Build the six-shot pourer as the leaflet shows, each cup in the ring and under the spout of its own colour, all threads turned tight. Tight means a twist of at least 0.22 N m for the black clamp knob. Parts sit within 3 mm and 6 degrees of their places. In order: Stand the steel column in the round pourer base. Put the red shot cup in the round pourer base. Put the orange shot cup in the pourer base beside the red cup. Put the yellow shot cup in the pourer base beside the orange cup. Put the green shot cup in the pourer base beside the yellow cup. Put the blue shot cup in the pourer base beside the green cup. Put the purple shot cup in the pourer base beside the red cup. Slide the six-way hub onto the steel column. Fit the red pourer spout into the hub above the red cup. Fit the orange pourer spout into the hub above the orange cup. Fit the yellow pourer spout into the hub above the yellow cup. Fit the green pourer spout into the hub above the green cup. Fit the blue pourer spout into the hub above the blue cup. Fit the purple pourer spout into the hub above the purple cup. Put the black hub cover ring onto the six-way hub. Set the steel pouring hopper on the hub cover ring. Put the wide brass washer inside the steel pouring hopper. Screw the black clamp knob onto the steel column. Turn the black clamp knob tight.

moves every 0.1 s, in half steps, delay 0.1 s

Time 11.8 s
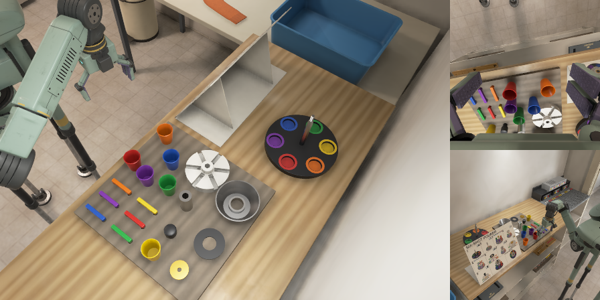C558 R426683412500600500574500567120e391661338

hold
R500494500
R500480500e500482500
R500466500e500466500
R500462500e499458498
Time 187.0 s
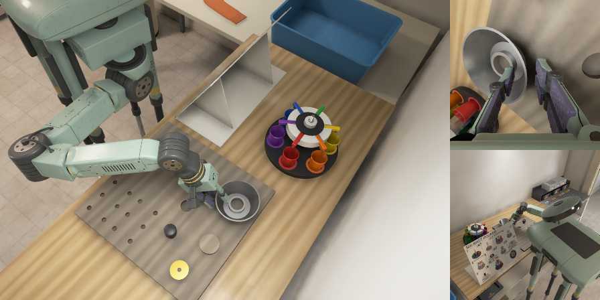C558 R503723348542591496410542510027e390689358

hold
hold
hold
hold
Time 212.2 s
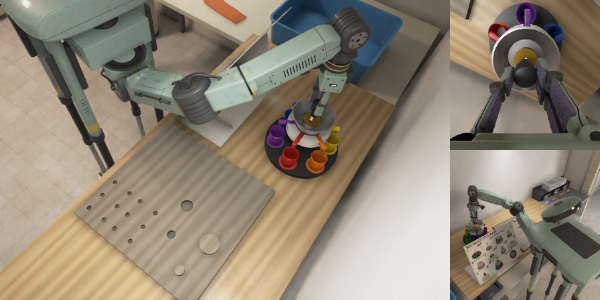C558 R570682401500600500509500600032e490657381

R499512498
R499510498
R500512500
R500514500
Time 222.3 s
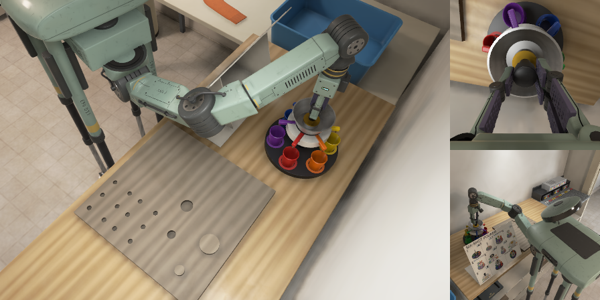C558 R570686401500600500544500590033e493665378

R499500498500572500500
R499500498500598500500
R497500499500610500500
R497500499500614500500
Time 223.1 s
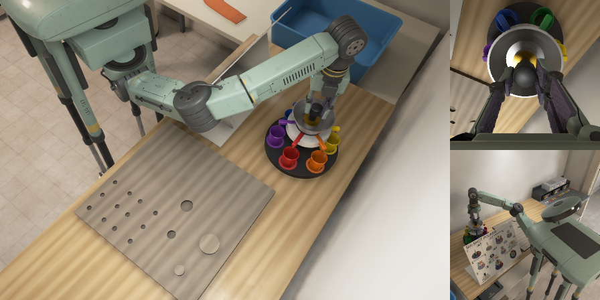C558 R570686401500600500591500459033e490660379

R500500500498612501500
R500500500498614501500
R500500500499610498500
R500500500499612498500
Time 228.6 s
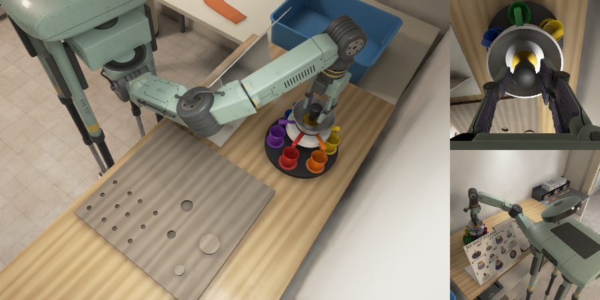C558 R570686401500600500584500445045e492665378

R502500499500388500500
R502500499500388500500e501496502
R500500500500386500500
R499500498498388501500e500498500
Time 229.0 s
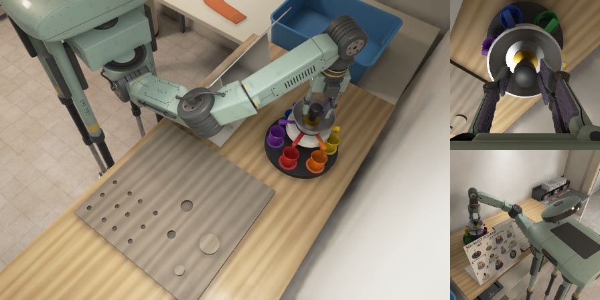C558 R570686401500600500597500523045e492665378

R500500500498388501500
R500500500500402500500e500498500
R500500500501424502500
R502500499500454500500
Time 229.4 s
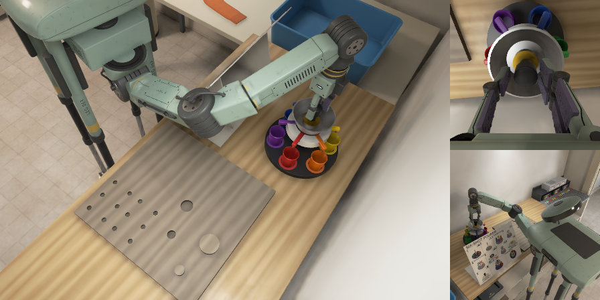C558 R570686400500600500557500582045e492665378

R503500501500478500500
hold
R500500500500500500478
hold
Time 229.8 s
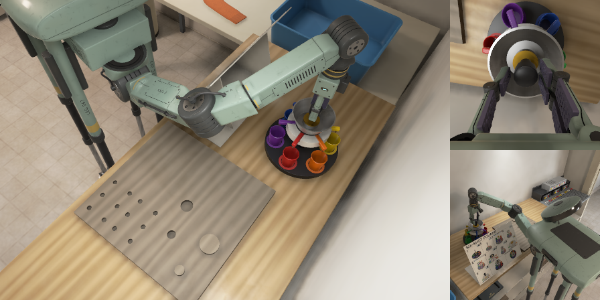C558 R570686401500600500543500590045e493666378

hold
hold
hold
hold
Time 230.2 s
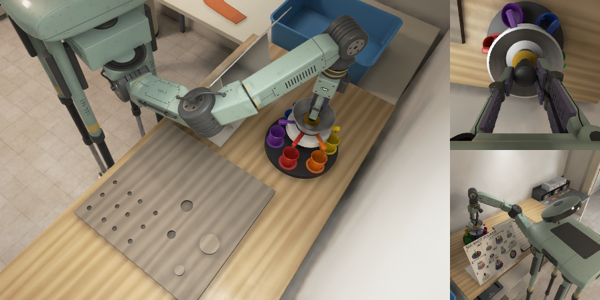C558 R570686401500600500543500590033e493666378

hold
R499500498500514500500
R497500499500536500500
R497500499500566500500
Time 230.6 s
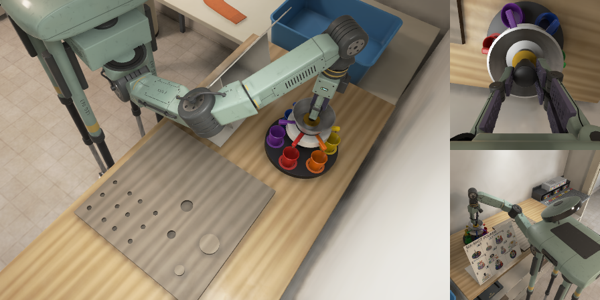C558 R570686401500600500549500587032e492665378

R497500499500592500500
R497500499500608500500
R497500499500612500500
R498500501500614500500
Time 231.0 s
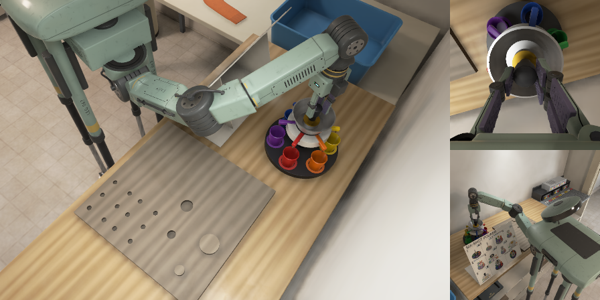C558 R570686401500600500592500538032e491663378

R498500501500612500500
R498500501500614500500
R500500500500612500500
R500500500500612500500
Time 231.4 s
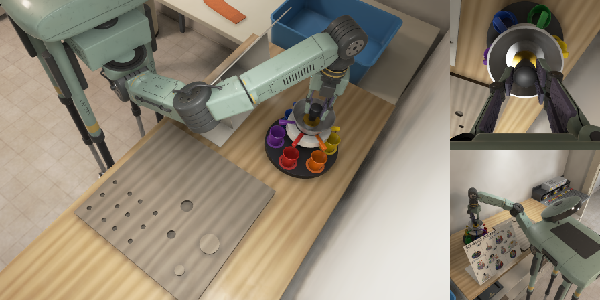C558 R570686401500600500591500459032e489660378

R500500500498610501500
R500500500498612501500
R502500499500612500500
R502500499499612498500
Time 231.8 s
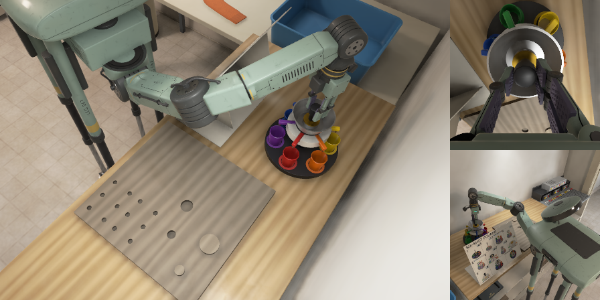C558 R570686401499600500534500406032e488656380

R502500499499612498500e494490502
R502500499497594499500
R502500499497566499500
R502500499500544500500
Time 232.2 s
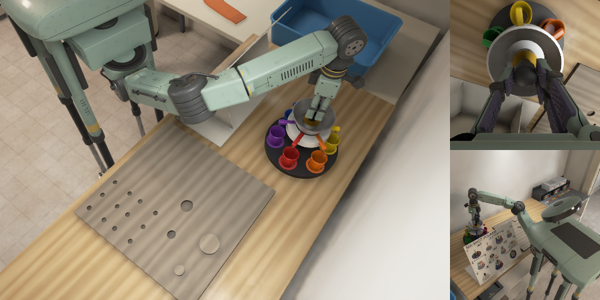C558 R570686401499600500464500407032e487654380

R503500497500538500500
R503500497497538499500
R501500497497538499500
R503500497499556498500e505510496
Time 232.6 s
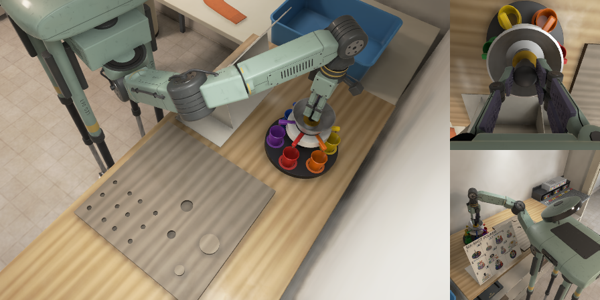C558 R570686401500600500437500423032e486653381

R503500497500584500500
R503500497500604500500e506508498
R503500497497612499500e503506497
R503500497497612499500
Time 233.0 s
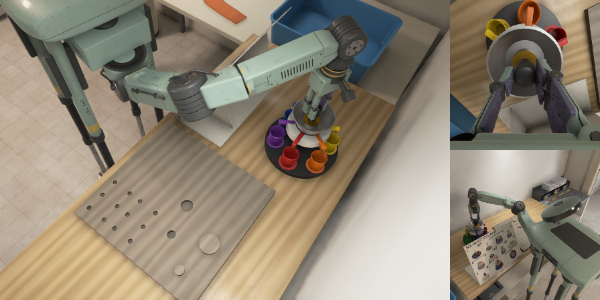C558 R570687401500600501405500470032e487655380

R502500495498612501500e503502501
R500500496500610500500
R500500496500612500500e496494501
R500500496498600501500
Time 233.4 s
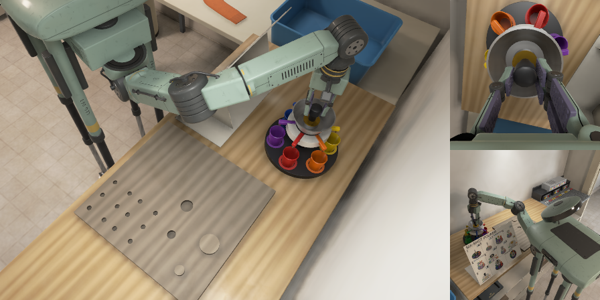C558 R570687401500600501417499557032e487654381

R500500496498576501500
R499500496498546501500
R499500496500522500500
hold
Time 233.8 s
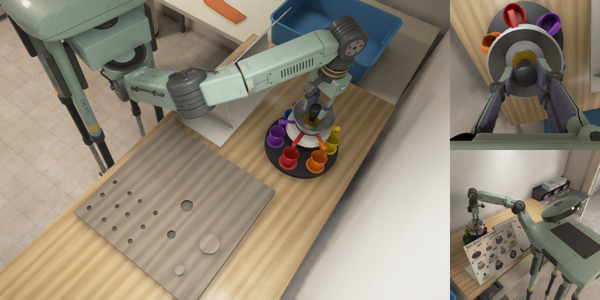C558 R570687401500600501444499583032e486652382

hold
R500500500500500500500
hold
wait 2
R499500498500500500512
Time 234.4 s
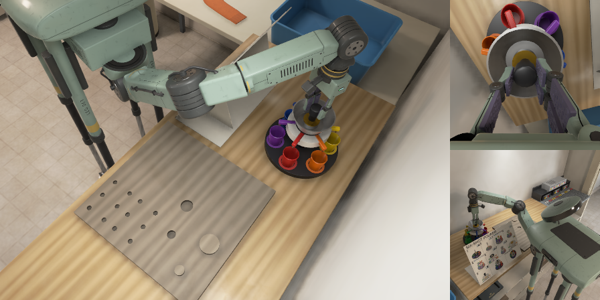C558 R570687401500600501445499584032e486652381

hold
R500500500
R501500502500498500500
R501500502500496500500
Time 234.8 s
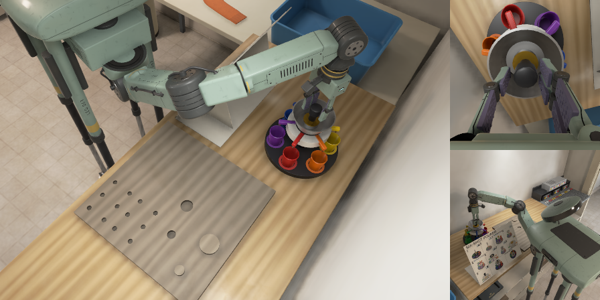C558 R570687401500600501445499584045e486652381

R499500498498478501500
R499500498498454501500
R499500498500426500500
R500502500500402500500
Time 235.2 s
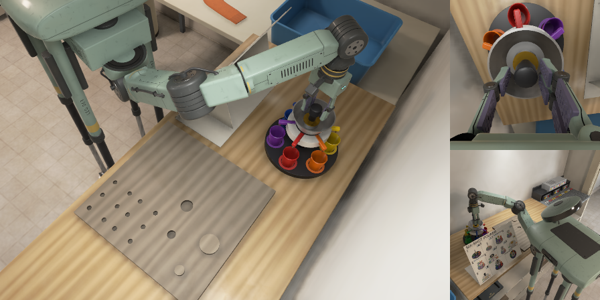C558 R570687401500600500422500562045e487653381

R500500500500390500500
R501500502500386500500
R500500500500388500500
R498500501500386500500
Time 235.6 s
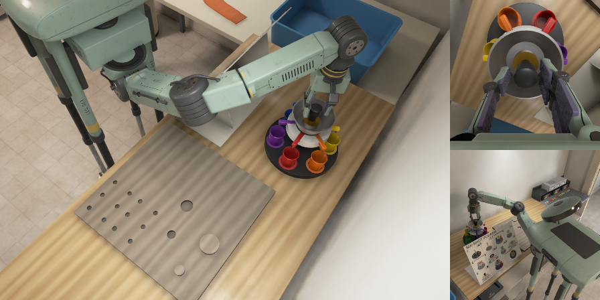C558 R570687401500600500403500477045e488657379

R498502501500388500500
R498500501500384500500
R500500500501386502500
R500500500498386501500
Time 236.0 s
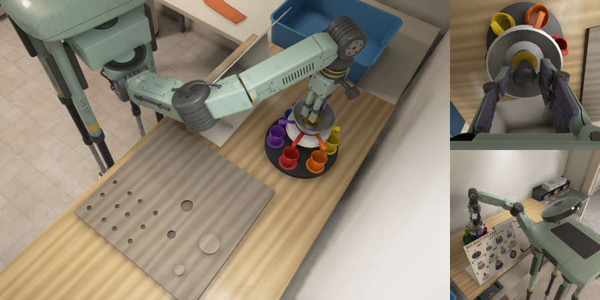C558 R570687401500600500451500413045e490661378

R500500500500386500500
R500500500500388500500
R500500500500388500500
R500502500498386501500
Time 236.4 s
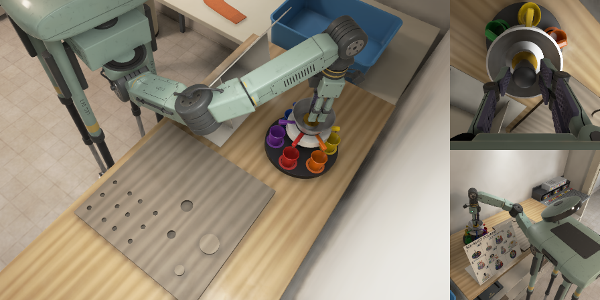C558 R570687401500600500520500402045e491663378

R500500500501386502500
R500500500501384502500
R499500498500386500500
R499500498500386500500e499500498
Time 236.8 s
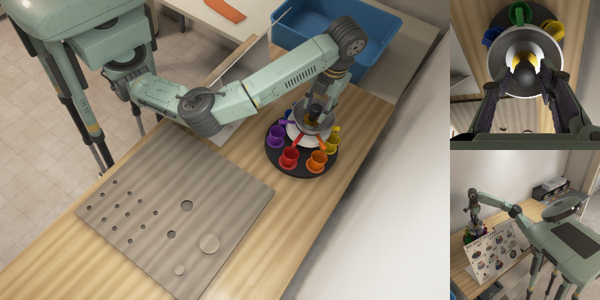C558 R570687401500600500590500457045e493666378

R499500498500386500500
R500500500500386500500e498498501
R502502499500386500500
R502500499500386500500e501498502
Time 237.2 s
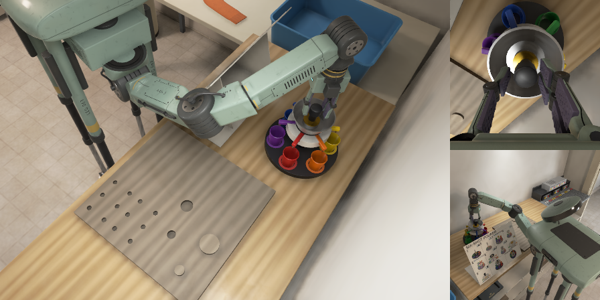C558 R570687400500600500596500528045e492666378

R500500500500388500500
R500500500500386500500e500496500
R500500500500384500500
R502500499498390501500e501498502
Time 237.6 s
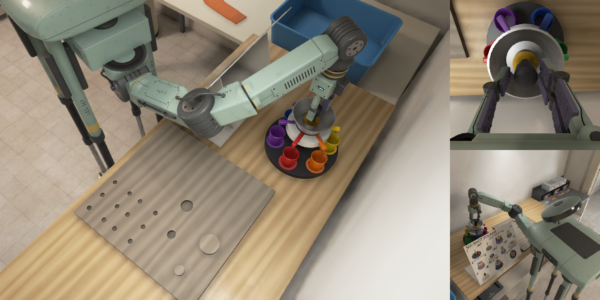C558 R570687401500600500546500589045e492666377

R500500500498406501500
R500500500500430500500
R500500500500460500500
R500500500500486500500
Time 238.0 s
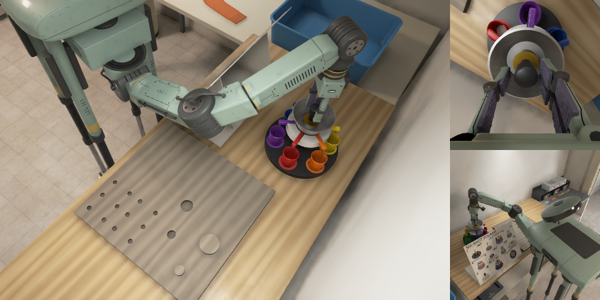C558 R570687400500600500495500600045e493666377

hold
R501500502500500500478
hold
R500500500
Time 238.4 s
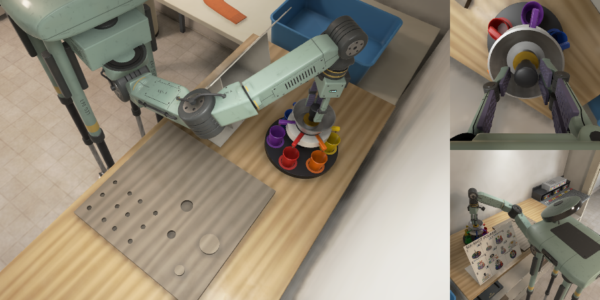C558 R570687401500600500494500600037e493666378

hold
hold
hold
R499500498500502500500
